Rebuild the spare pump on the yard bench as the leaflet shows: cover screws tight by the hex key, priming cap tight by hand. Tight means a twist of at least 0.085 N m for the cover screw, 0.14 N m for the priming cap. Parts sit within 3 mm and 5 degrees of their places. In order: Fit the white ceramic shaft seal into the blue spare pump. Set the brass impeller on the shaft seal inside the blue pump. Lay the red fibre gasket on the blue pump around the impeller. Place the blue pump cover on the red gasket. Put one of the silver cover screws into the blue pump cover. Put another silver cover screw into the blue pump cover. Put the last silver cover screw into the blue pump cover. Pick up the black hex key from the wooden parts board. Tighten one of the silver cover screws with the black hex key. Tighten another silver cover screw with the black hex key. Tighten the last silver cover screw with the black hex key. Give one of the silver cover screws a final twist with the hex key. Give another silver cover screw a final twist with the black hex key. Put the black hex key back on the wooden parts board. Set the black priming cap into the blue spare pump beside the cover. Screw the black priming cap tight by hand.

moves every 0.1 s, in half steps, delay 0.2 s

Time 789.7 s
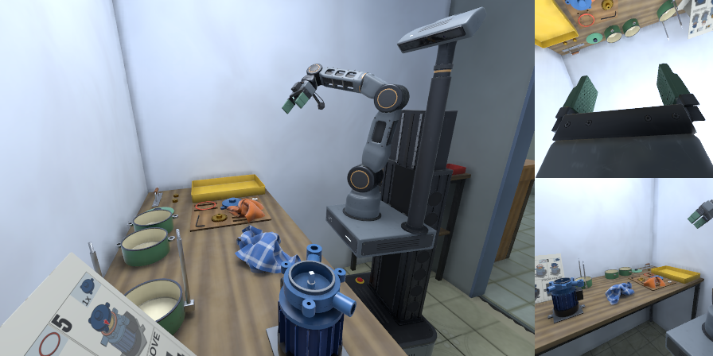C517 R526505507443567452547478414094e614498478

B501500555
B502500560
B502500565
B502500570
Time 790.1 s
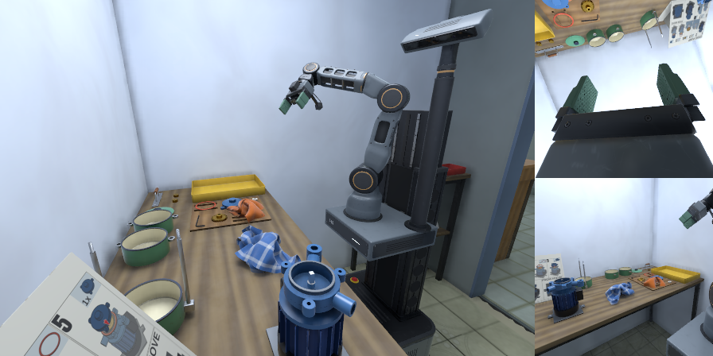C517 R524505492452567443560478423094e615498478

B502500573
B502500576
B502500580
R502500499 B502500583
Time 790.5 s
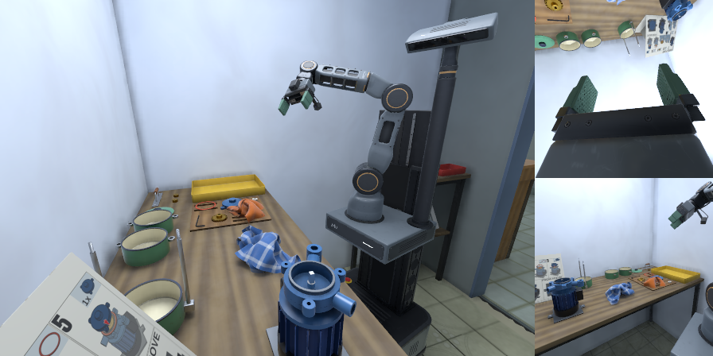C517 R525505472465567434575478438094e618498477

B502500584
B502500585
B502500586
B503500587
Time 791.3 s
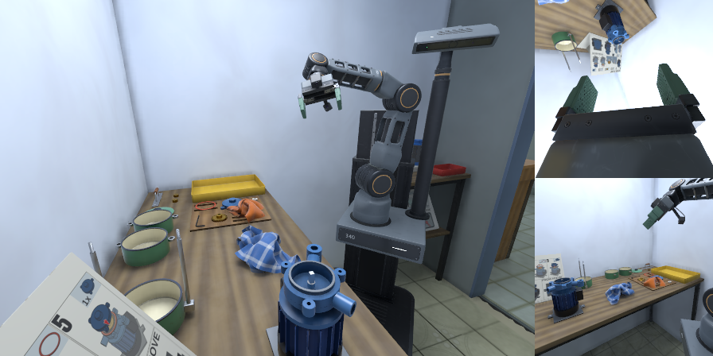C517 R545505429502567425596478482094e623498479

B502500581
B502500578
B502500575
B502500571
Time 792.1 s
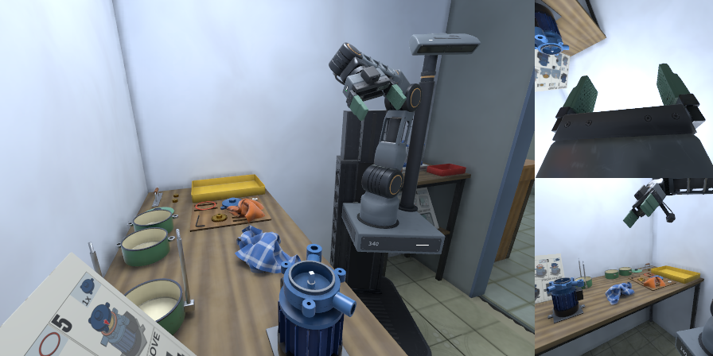C517 R577505404534567433594478525094e626498483

R498500501 B501500546
B501500540
B501500535
R499500498 B501500529
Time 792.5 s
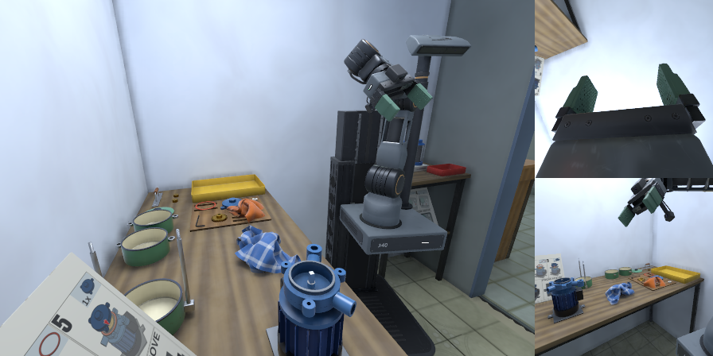C517 R589505399543567439590478539094e627498484

B501500522
B500500515
B500500509
B500500502
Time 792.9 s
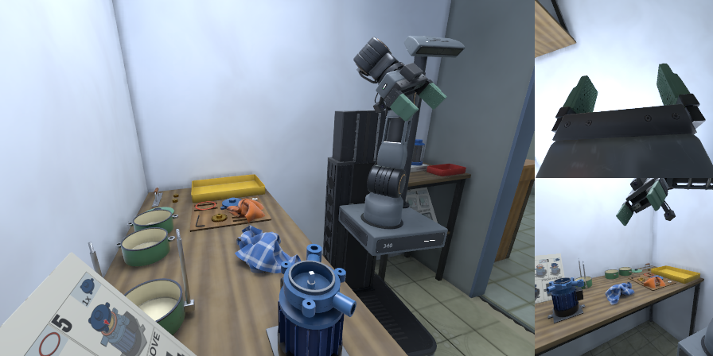C517 R596505397547567442587478545094e627498484

B502500495
B503500487
B505500479
R498500501 B506500472
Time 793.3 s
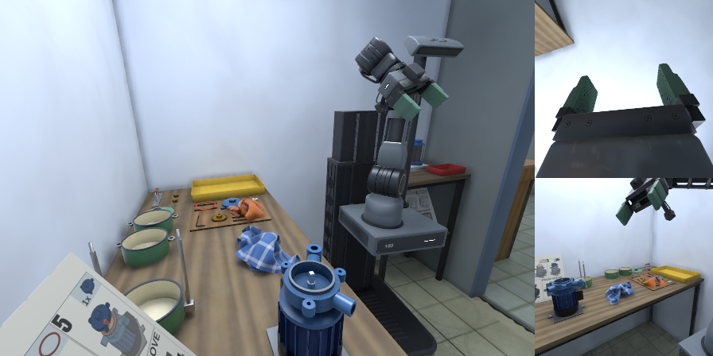C517 R595505397546567442587478544094e627498484

B508500466
B510500460
R499500498 B512499454
B513499447
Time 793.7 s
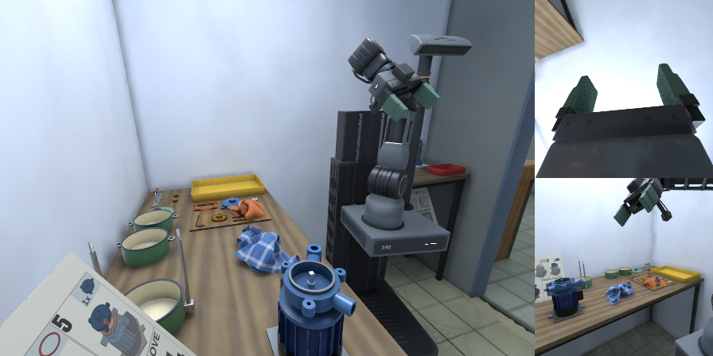C517 R587505396541567437591478535094e627498479

B514499443
B516499438
R498500501 B517499434
B518499429
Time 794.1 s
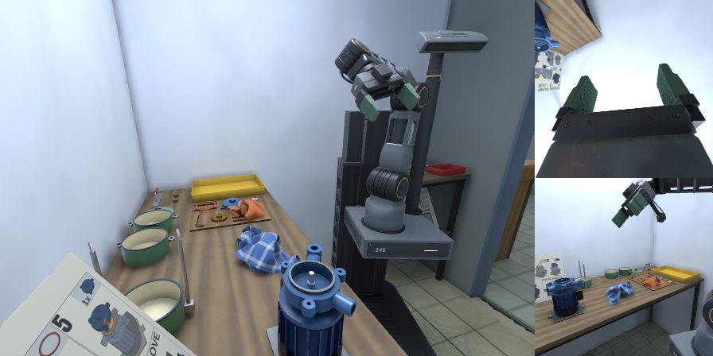C517 R572505395529567431596478519094e626498470

B519499426
B520498421
B520498419
B521498418
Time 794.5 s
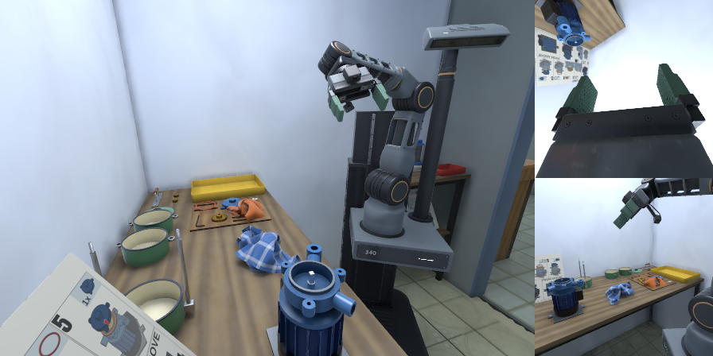C517 R553505399513567427598478498094e622498460

B521498418
B521498416
B521498416
B522498416
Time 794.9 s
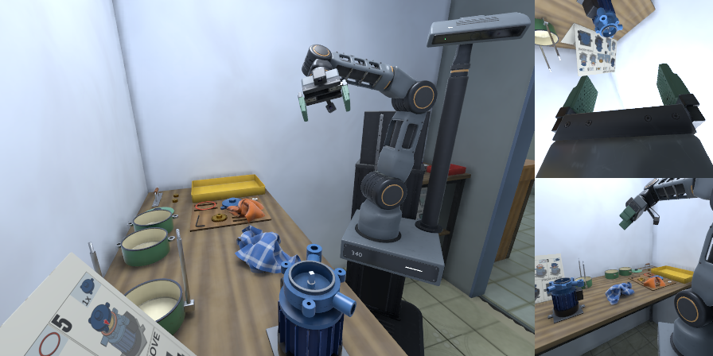C517 R533505408495567426594478473094e616498449

B521498417
B521498419
B520498421
B519498424
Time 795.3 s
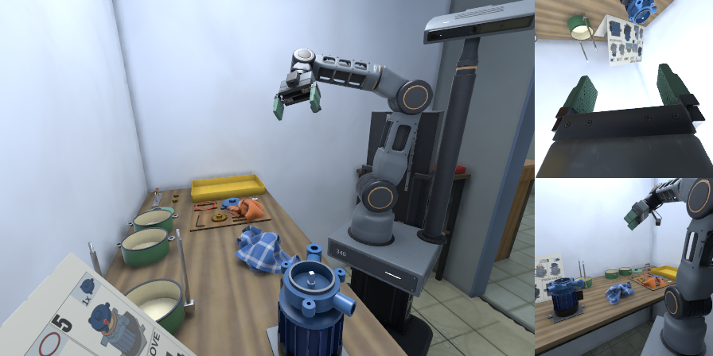C517 R516505421476567429584478451094e606498441

B518498428
B517498432
B516498436
B515499441
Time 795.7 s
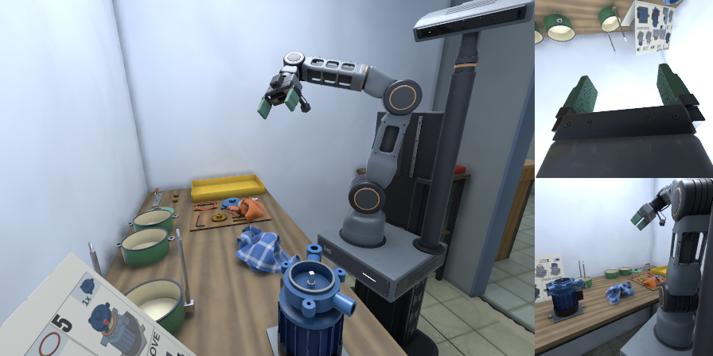C517 R504505436461567436571478433094e597498435

B514499446
B512499451
B510499457
B509499463
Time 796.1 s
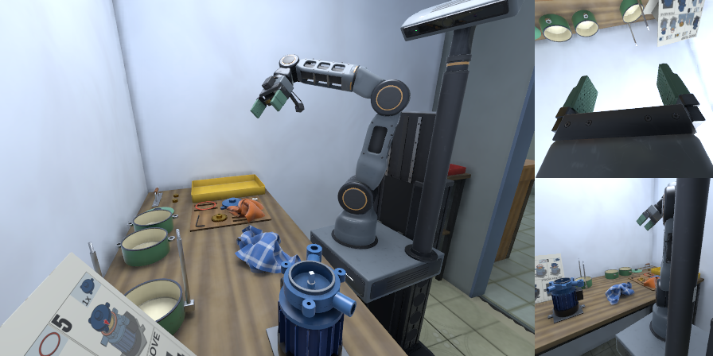C517 R498505449451567444559478423094e589498433

R499500498 B507499470
R499500498 B505499477
B504499483
B502499489
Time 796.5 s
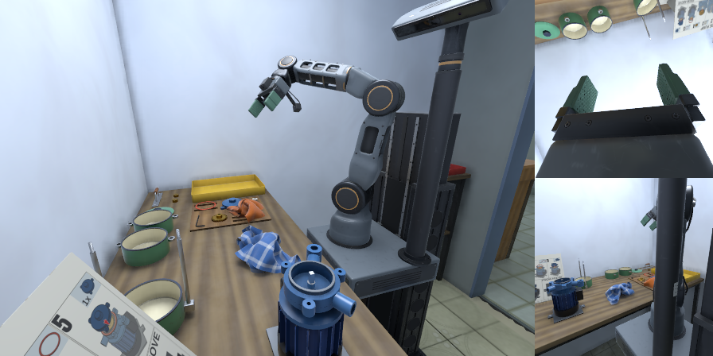C517 R495505456446567448552478417094e585498432

R499500498
hold
hold
hold
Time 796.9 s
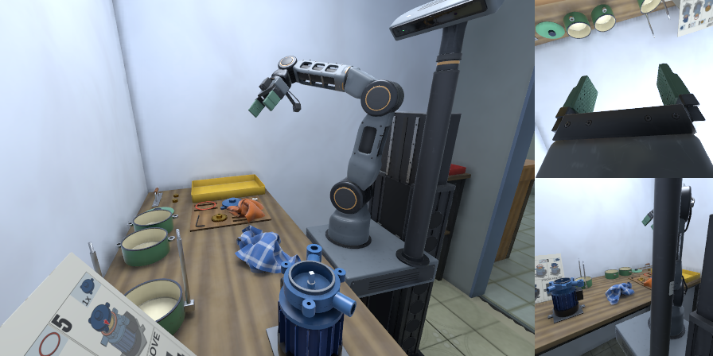C517 R495505457445567449551478417094e584498432

hold
R495516524504498495500 B500500500
R490536550510498489460
R484558568515496486460
R486572571519494484460
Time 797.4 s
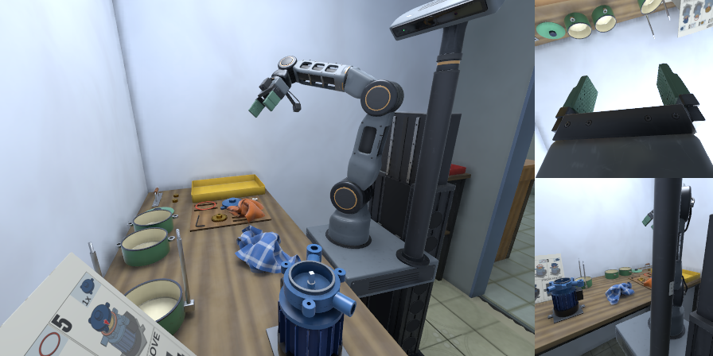C517 R495507460447569451551479416094e581497434

R486580571518496483500
R488582570518496483460
R488586565520496483460
R489588563520496483460
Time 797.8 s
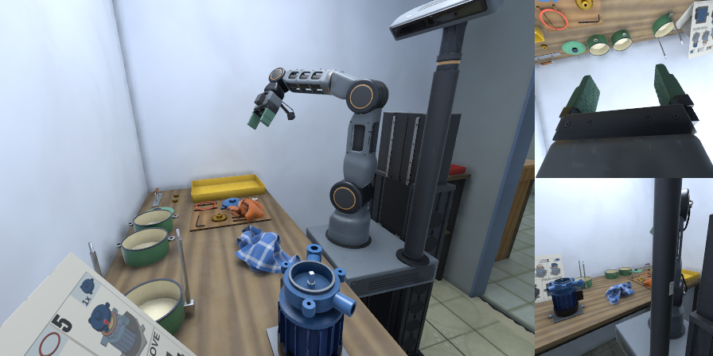C517 R492523476458580458551483416077e572496441

R489590560520496483467
R489590560520496483500
R490592557520496483500
R491594555520496483500
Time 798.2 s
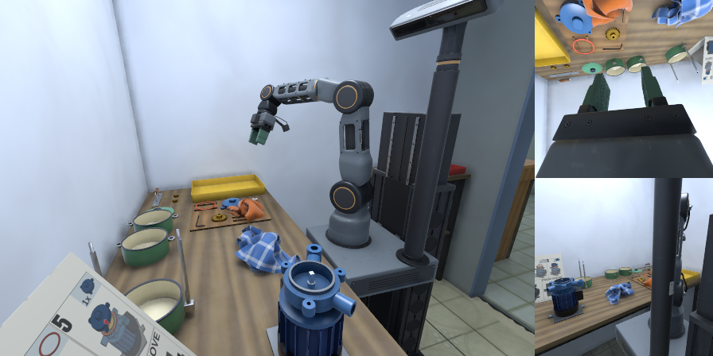C517 R489542489470590469552488416041e565497448

R492594549520494483500
R493596546520494483500
R493598544520496483500
R495598538519496484500
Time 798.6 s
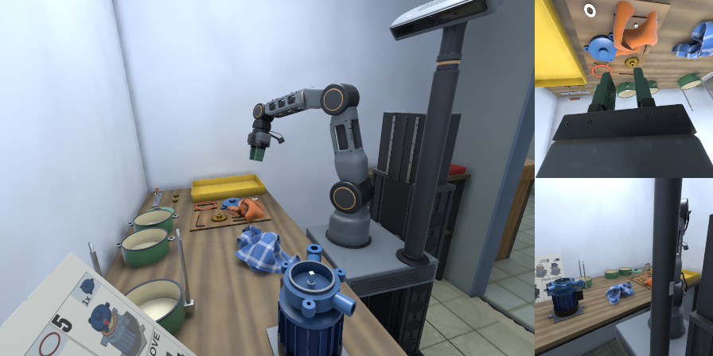C517 R488562501483597481555493416031e556499456

R495594531519496484500
R496588521518496487500
R498574513515498491500
R501554506510498494500
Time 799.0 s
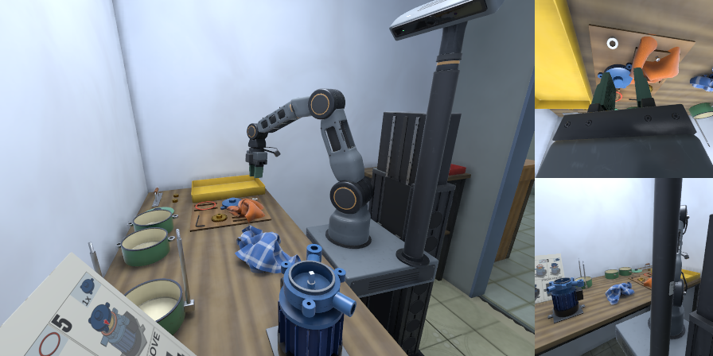C517 R487583509496600494557497418031e548503462

R501530502
R499510498502500499500
hold
R500500500
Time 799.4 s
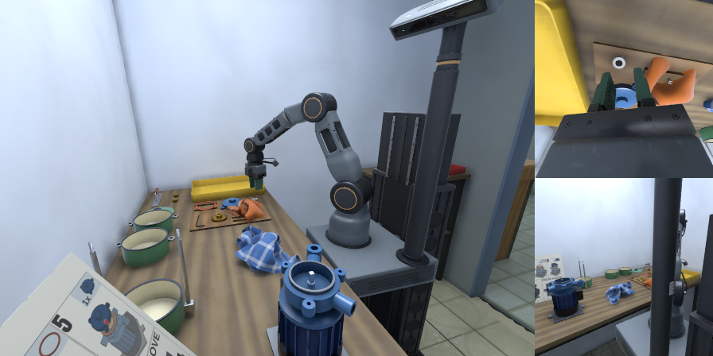C517 R487592510500600500558500418031e545504463

hold
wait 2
R497516502500486500500
R492532507500474500500
R491540508500468500500
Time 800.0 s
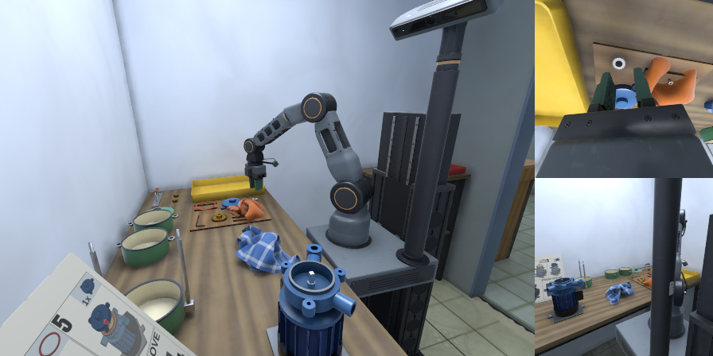C517 R487593510500600500559500419031e544504464

R492538507500470500500
R493538504500480500500
R497536502500490500500
R500530500
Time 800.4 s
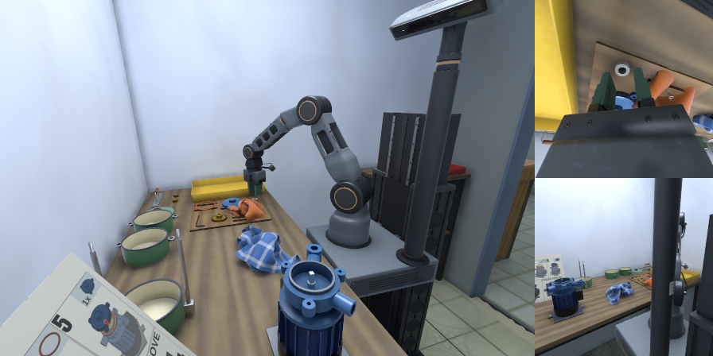C517 R485601511500600500575500434031e540508467

R500524500501498502500
R500514500
hold
R500500500
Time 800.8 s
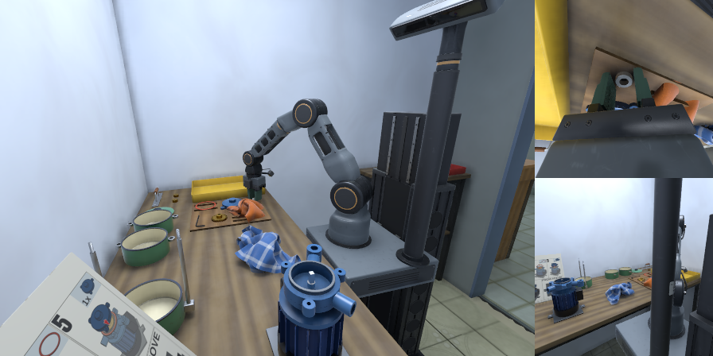C517 R484607512500600500577500436031e538509469

R500500500500500500491
hold
hold
hold
R500500500500500500491
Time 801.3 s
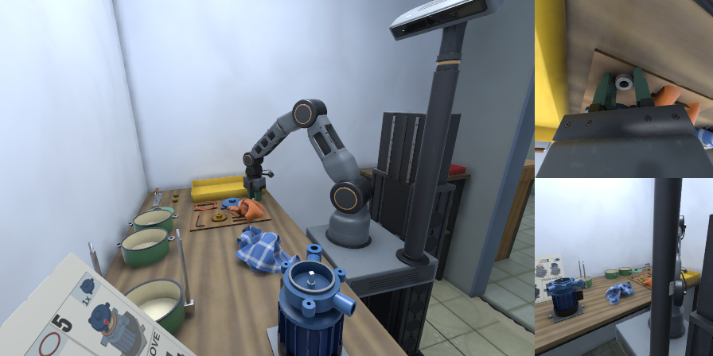C517 R485608512499600500577500436025e538509469

hold
hold
hold
R496482498
R490466494
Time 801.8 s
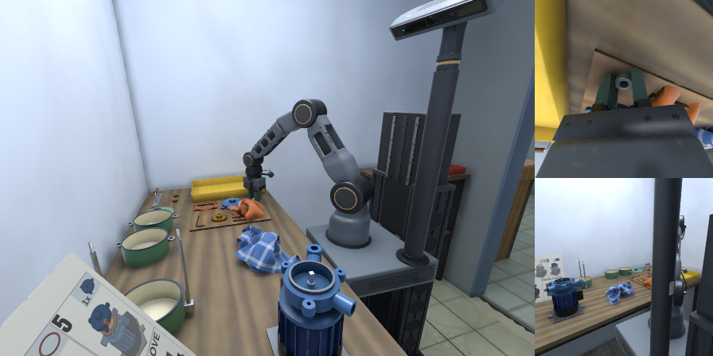C517 R485608512499600500577500436024e538509469

R477460481500498500500
R467462464499496498500
R464458440500494500500
R468456419500492500500
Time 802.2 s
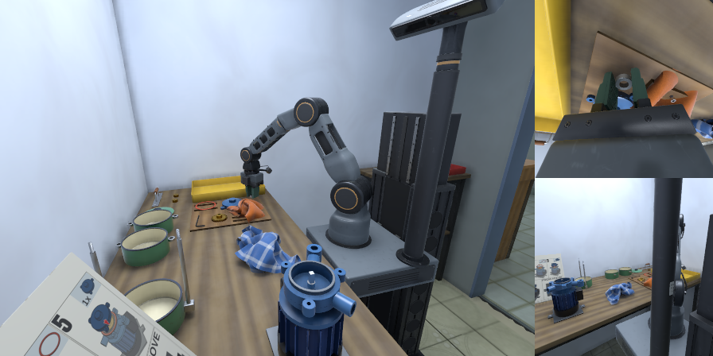C517 R480600508500600500578500437024e539507465

R476456405500492500500
R484460400500492500500
R492462397500492500500
R498466394497492499500
